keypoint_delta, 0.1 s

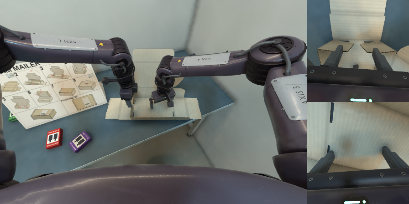R 46 596 390, -3 100 8, -93 0 -38, 110. L -118 524 370, 0 100 1, 5 -1 100, 68. Base. Head 0 56. Camera 1412, 0 83 56, 100 0 0

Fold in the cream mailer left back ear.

R500511500504499501496499498 L500518501498501470503498522 B500500500
